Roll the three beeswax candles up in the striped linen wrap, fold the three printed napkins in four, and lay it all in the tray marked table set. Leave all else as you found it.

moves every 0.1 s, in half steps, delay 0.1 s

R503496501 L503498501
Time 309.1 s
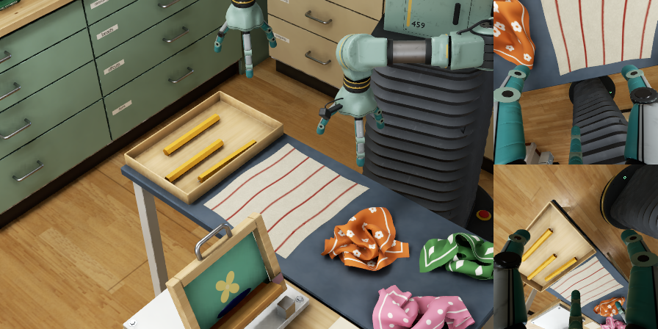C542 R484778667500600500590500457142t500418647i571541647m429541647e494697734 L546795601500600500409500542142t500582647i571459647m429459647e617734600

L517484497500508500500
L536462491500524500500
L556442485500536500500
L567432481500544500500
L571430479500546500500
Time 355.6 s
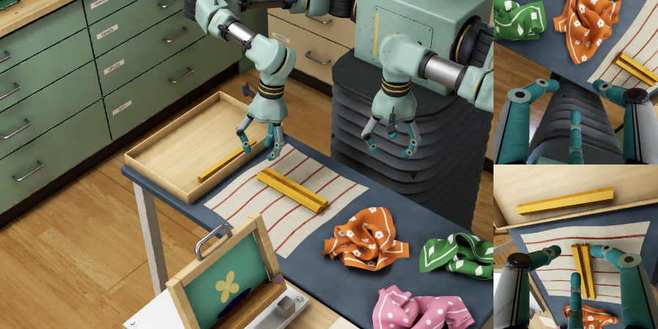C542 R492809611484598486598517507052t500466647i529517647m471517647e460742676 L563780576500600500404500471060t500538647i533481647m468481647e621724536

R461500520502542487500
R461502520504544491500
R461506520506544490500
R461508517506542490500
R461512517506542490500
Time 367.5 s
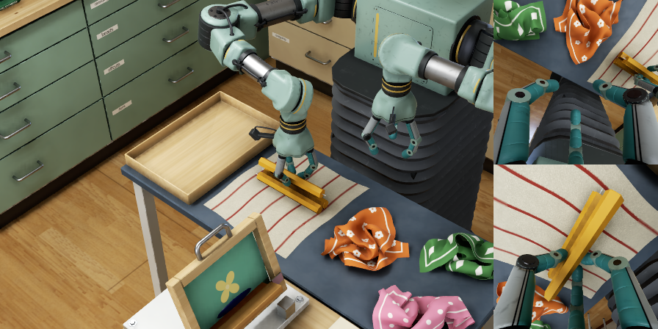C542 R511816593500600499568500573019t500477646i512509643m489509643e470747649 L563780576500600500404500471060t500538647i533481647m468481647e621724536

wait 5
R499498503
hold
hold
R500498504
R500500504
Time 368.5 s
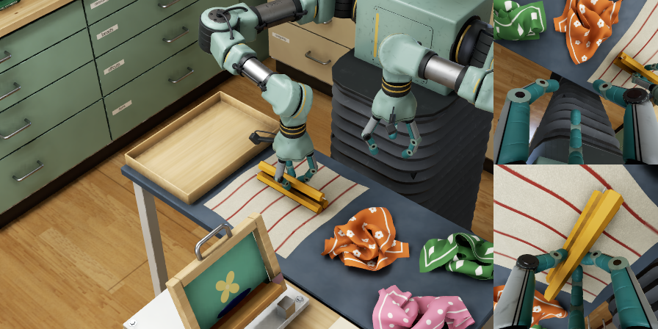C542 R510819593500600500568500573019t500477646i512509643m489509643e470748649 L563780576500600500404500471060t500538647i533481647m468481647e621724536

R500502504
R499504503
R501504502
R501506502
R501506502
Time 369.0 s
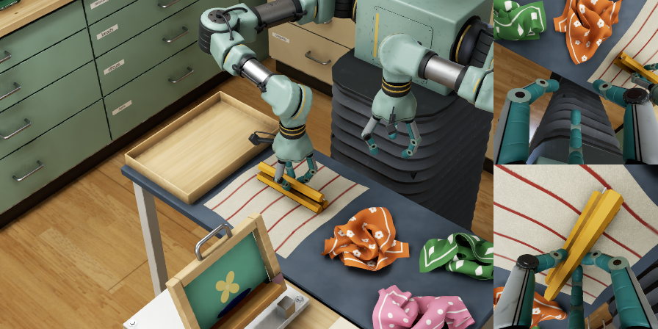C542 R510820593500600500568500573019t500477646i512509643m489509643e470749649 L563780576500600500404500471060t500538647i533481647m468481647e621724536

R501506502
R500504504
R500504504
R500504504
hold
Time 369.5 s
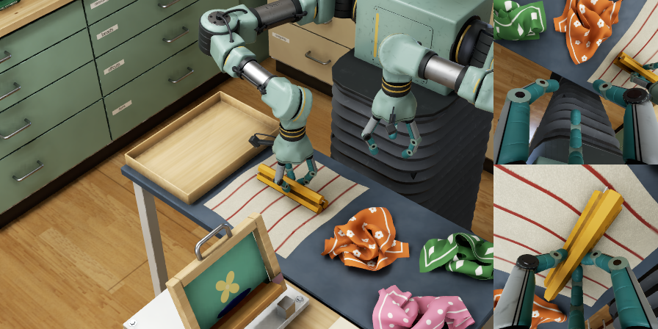C542 R510821593500600500568500573019t500477646i512509643m489509643e470750649 L563780576500600500404500471060t500538647i533481647m468481647e621724536

hold
R501498502
hold
hold
R501498502
R501500502
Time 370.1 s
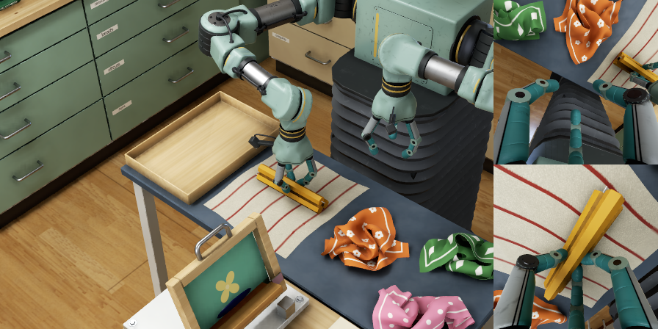C542 R510822593500600500568500573019t500477646i512509643m489509643e470750649 L563780576500600500404500471060t500538647i533481647m468481647e621724536

R501502502
R501502502
R501498502
hold
hold
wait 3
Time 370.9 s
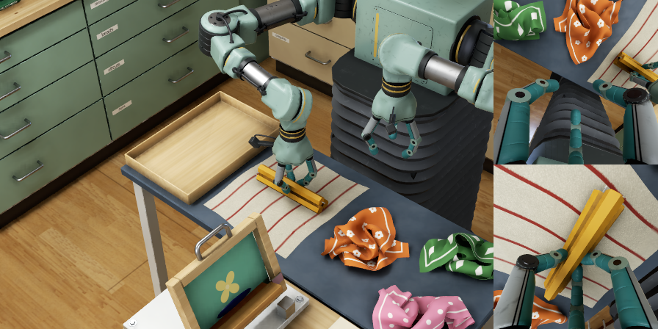C542 R510822593500600500568500573019t500477646i511509643m489509643e470750649 L563780576500600500404500471060t500538647i533481647m468481647e621724536

Rm504495498
R502498503t500505498i498498499m502497499
Rt500499500i501500500m499500500
R500496504t500498500i502501500m499501500
Rm498501500
hold
R501498502
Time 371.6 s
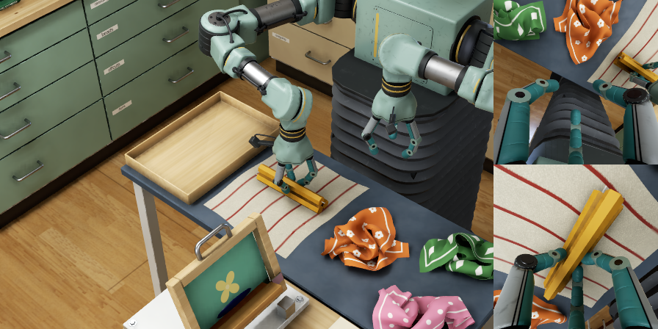C542 R510822593500600500568500573022t500475646i513510643m488511643e470750649 L563780576500600500404500471060t500538647i533481647m468481647e621724536

R501498502
R501496502
Rt500492500i509504502m490504502
R501494502t500490500i512505503m488505503
R501494502t500492500i512504503m488504503
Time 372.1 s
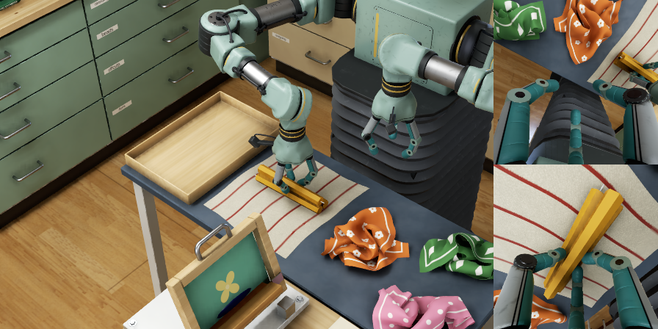C542 R510822593500600500568500573027t500473646i515511643m486511644e470750649 L563780576500600500404500471060t500538647i533481647m468481647e621724536

R501492502t500499500
R501492502i504501501m495501501
R501490502t500501500i500500501m499500500
R500486504t500505500i498499500m502499500
R499480507t500503499i496498499m504498499
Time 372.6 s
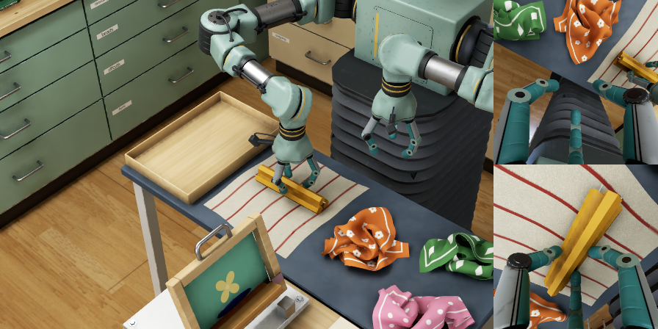C542 R510821593500600500568500573047t500467647i526515647m473515647e470749649 L563780576500600500404500471060t500538647i533481647m468481647e621724536

R498470513t500507498i492495497m509495497
R495458519t500501500i498499500m501499500
R493448525t500504499i495497498m504497498
R492440530t500497501i503502501m497502501
R491448525t500499501i503502501m497502501
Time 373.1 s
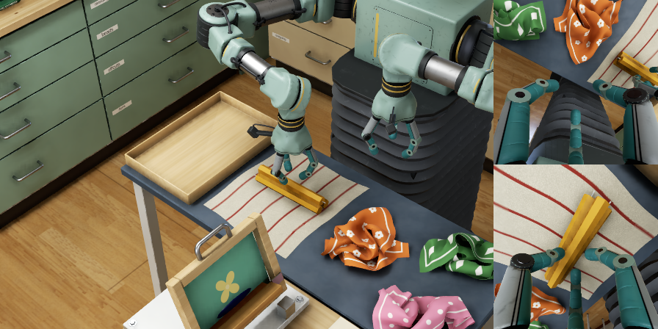C542 R509815595500600500568500573035t500473646i521512645m479512645e469745652 L563780576500600500404500471060t500538647i533481647m468481647e621724536

R494466517t500499501
Rm498501501
R500494504
hold
hold
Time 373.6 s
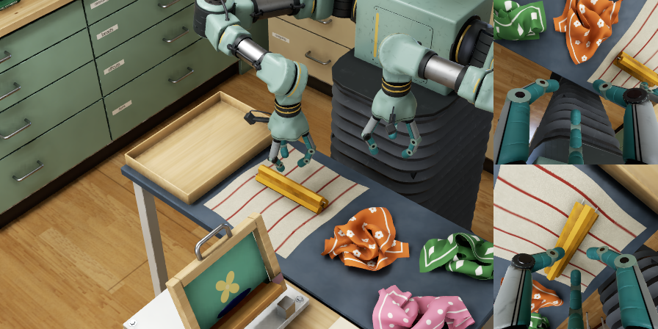C542 R508808598500600500568500573040t500472646i524514646m476514646e467741655 L563780576500600500404500471060t500538647i533481647m468481647e621724536

R501498527t500504500i497498500m503498500 L488520520500490500500t500494500i495503500m505503500
R499500551t500503499i497498499m503498499 L472544536500480500500t500488500i489506500m511507500
R498504570t500502500i498499500m502499500 L463562548500472500500t500488500i489506500
R495506574t500502499i497498499m503498499 L459568553500470500500t500495499i494504498m506504498
R499510572502500499500t500506498i492495497m508495497 L462568551500470500500t500485494i482511491m518511491
R500510566t500501500i499499500m501499500 L466568546498470501500t500496499i495503498m505503498
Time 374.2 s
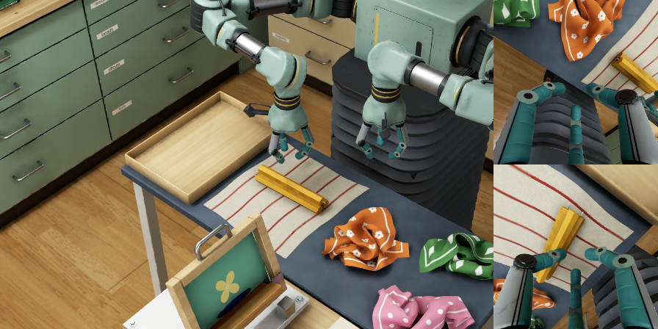C542 R508809607500600499568500573033t500475646i521512646m479512646e464742662 L558788581501600500409501459037t500526647i523487647m477487647e611729536

R503512563t500504499i495497498m505497498 L470566540499468503500t500489496i487508494m513507494
R503512558t500497502i504502502m496502502 L474564535499468503500t500505503i507496504m493495504
R505514554m497502502 L476562532501468502500i507496504m493496504
R507516549 L482562529501470502500m491495505
R508518543 L484560525500474500500
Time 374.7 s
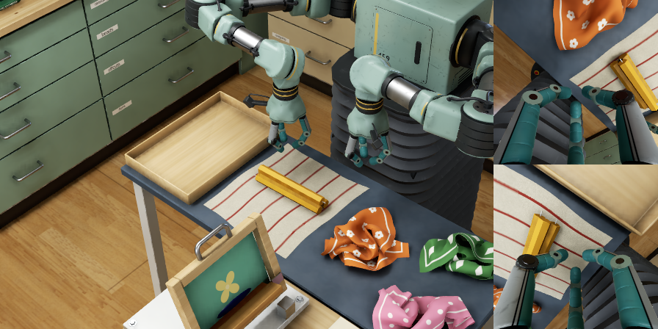C542 R508812619500600500568500573029t500477646i519511646m481511646e461744671 L552802589500600500420500440024t500521645i517491645m483490645e598739537

R508520539 L487558521500482500500
R509524536 L489556518500486500500
R510528534 L492556514500490500500
R510530531 L494554510501490502500
R510530526 L496550509501490502500
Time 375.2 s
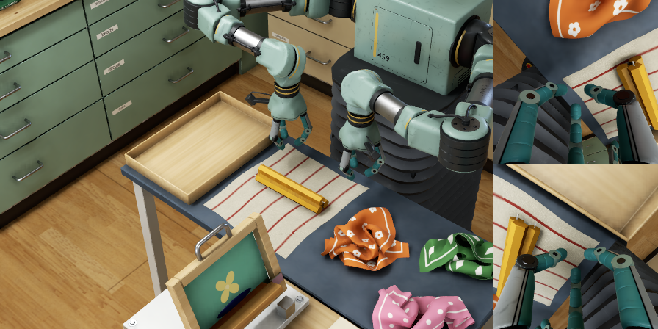C542 R509817627500600500568500574032t500476647i520512646m480512647e459747676 L548814593501600500429501430031t500524646i520488646m479488647e591749539

R510522517 L498534505
L500518504
hold
hold
hold
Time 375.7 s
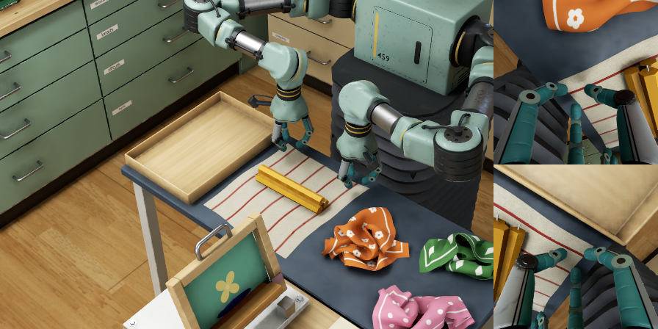C542 R510821631500600500568500573032t500476647i520512646m480512647e459750677 L547821594500600500432500427031t500524646i520488646m479488647e590754539

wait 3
R502498499
hold
hold
R503498501
hold
hold
R503500501 L503500501
R503504501 L503506501
R503510501 L503510501
R503512501 L503512501
R503512501 L502514499
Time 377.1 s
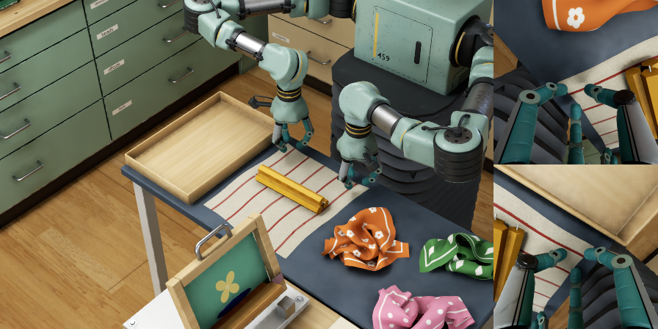C542 R510822630500600500568499574032t500476647i520512646m480512647e459751677 L548822594500600501432500427031t500524646i520488646m479488647e590755539

R503512501 L500514500
R503512501 L501512502
R503510501 L501510502
R501510502 L503508501
R501508502 L503508501
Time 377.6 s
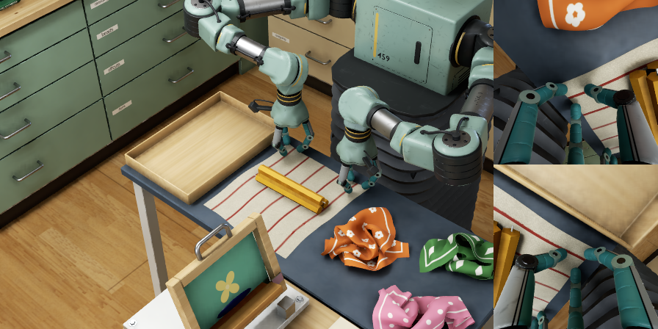C542 R510825630500600500568499574032t500476647i520512646m480512647e459753676 L547825594500600500432500427031t500524646i520488646m479488647e590757539

R501508502 L503508501
R503506501 L503508501
R503498501 L503498501
hold
hold
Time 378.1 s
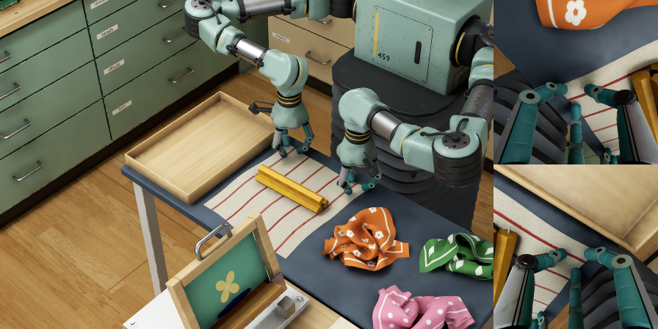C542 R510826630500600500568500573031t500476647i520511646m480512646e459754676 L548826594500600500432500427031t500524646i520489646m479489646e590758539

hold
Li501499500
hold
Rm499501500 Lm500499500
hold
R503500501 L503500501
hold
R503502501 L503502501
Lm499499500
Rt500501500 Lm500500501
R502502499t500504499i496498499m504498499 L500502500t500497499i496502499m504502499
R501502497t500510496i488494495m511493495 Lt500490496i488507495m513507494
R500502496t500518492i478488488m522487488 L497500499t500481491i477513487m524514486
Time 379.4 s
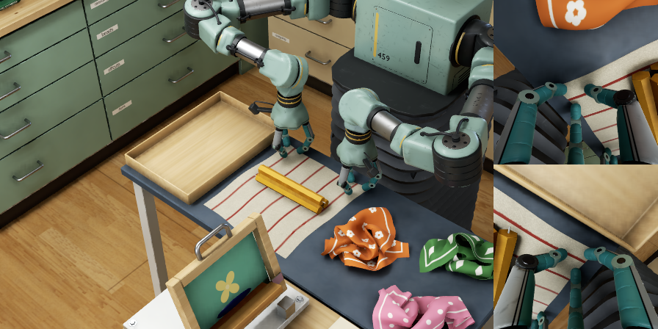C542 R510826630500600500568500573031t500477646i520511646m480512646e459754676 L548826594500600500432500427031t500523646i521488646m480488646e590758539

R500500496t500523488i472484481m528484481 L495500498t500475486i470517479m530518478
R500498496t500521488i476486481m525486481 Lt500478487i475515480m525515480
R502498495t500514493i483491488m518491488 L496498500t500485492i481510487m518510487
R502498495t500490506i509506507m492507507 L496498500t500511506i510493507m489493508
R502500495t500499502i499500502m502501502 L495498498t500502502i499499502m501499502
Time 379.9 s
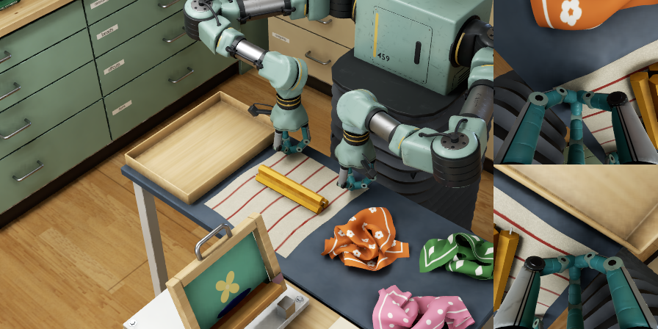C542 R510827629500600500568499574000t500492641i505502639m494502639e459755676 L546827594500600501432500427000t500508640i506498639m495498638e589758539

R500498496t500495504i507505506m494505506 Lt500505505i506495507m493495507
R500500496t500503500i499500500m501499500 L496498497t500496500i497501500m503501500
R499500494t500509497i490495495m510494495 L496498500t500488495i487507492m513507492
R501502493t500499501i500500501m500500501 L495500498t500499501i499500500m501500500
R501500493t500507497i490494494m511494494 L496500500t500493497i491505495m509505495
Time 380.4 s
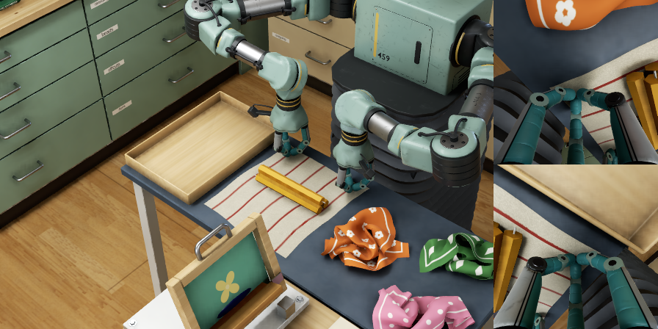C542 R509827628500600500568500574000t500492643i507504643m493504643e459755675 L545827593500600500432500426000t500509644i507496643m494497643e589758540

R502500495t500517490i478487483m523487482 L497500499t500484490i480511485m520511485
R500502496t500524483i470483472m530483472 L497500499t500500503i501499503m499499503
R500502496m529483472 L495500498i502499504m498499504
Ri471483473 Li501500503m499500503
Lt500498501i498502501m502502501
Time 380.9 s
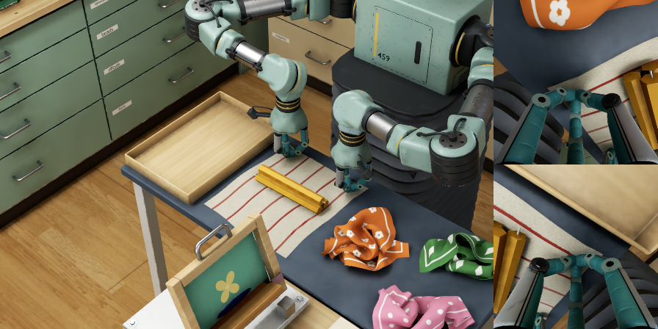C542 R509827627500600500568500573000t500495643i505504643m495504643e459755674 L544826593500600500432500427000t500506645i507495645m493495645e589758540

R501502497t500522484 Lt500496501i497502501m503503501
L500504500i496503500
L500504500t500494500i495504500m505504500
L500504500i494504499m506505499
Lt500494497i495504497m505504497
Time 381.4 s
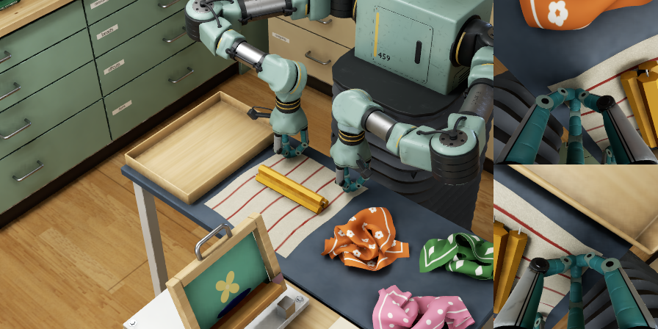C542 R509827626500600500568500573000t500495642i505504643m495504643e460755674 L544826593500600500432500427000t500505648i506495648m494495648e588757540

Lt500480488i478514484m522514484
Lt500469478i465521468m534521468
Lt500464472i460524458m539524458
L503504501
hold
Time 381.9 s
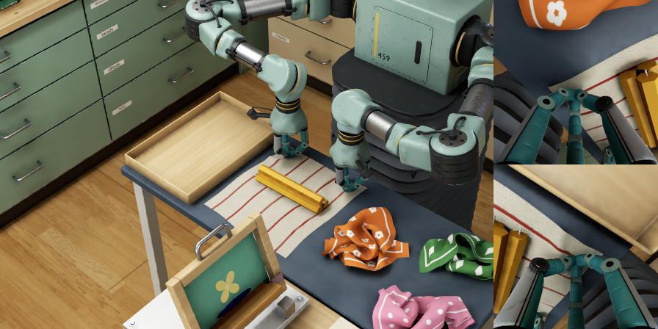C542 R509827626500600500568499573000t500495642i505504643m495504643e460755674 L543826593500600500432500427000t500504648i505496648m495495648e588757540

hold
R499494498 L502496499
R498486497 L498490497
R497478495 L497484495
R496472493 L495478496t500466473
R497470495 L497474495
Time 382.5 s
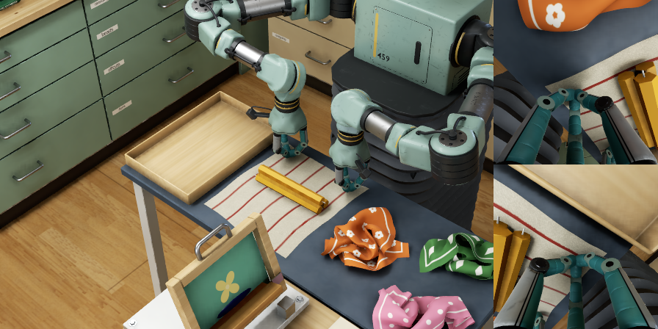C542 R508826626501600500568499574000t500495643i505503643m495503643e460754674 L543825592500600501432501427000t500503648i505495648m495495648e588757540

R497474495t500497504i502501504m498500504 L498476497
Lt500498499i498503499m501503499
Rt500499503i501500503m499500503 Lt500500499
Rt500503501i497498501m504498501
Rt500503499i497498498m504498498 Lt500498498m503503498
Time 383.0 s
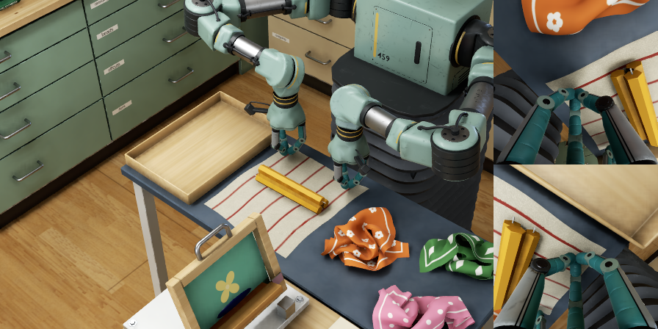C542 R508822625500600500568500574002t500491647i508505647m493504647e460751674 L542821592500600501432500427000t500506649i507495649m494495649e589754540

Rt500512493i485491490m516491490 Li497502498
Rt500506497i492496496m508495495 Lt500495497i494504496m506504496
Rt500505498i494497498m506496497 Lt500494497i493504496m507504496
Ri495497498 Lt500495498i495503497m505503497
Lt500495498i494503497
hold
Rt500504498m506497497 Li495503497
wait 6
Lt500496497
Ri495497497
hold
Lt500494497i493504496m507504496
hold
R504498503500496500500t500502498i497498497m504498497 L504498503500504500500t500496498i495503497m505503497
R506498503500486500500t500491500i507504500m493504500 L505498504500514500500t500508500i505497499m494497499
R510498506501476497500t500481500i520512500m479512500 L507498508502524499500t500519500i520488500m480488500
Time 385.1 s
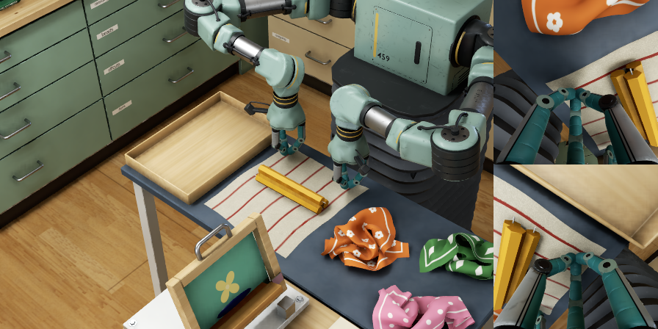C542 R508822625500600500568499574000t500492647i507504647m494504647e460751674 L542821592500600501432500427000t500507647i507496648m494496648e589754540

R510498506501470497500t500471500i526515500m474515500 L508498509503530501500t500528499i526484499m474485499
R511498508501468497500 L509498511504532500500t500524499
R511498508501466497500i511507499 L509498511503534501500i512493499
R513498507501466497500i504503500 L509498511502534499500
R513496507501466497500 L507498512502534499500
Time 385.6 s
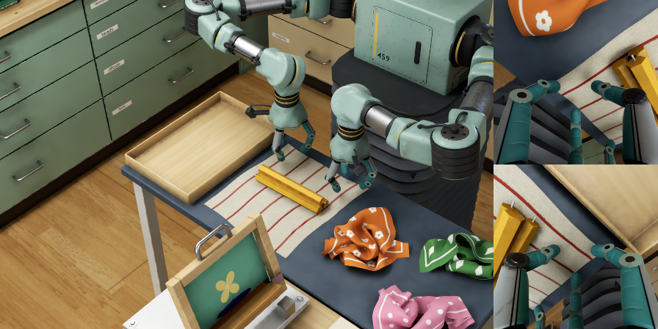C542 R509822626502600501552498585057t500463647i532518646m469518647e460750674 L543822593501600502419502441057t500537646i531481647m469482647e588753540

R513496507501466497500 L507498512504534500500
R513496507501466497500 L507498512504534500500
R513498507501466497500 L508498509503534501500
R513498507499466498500 L508498509502534499500
R513498507499466498500 L509498511502534499500
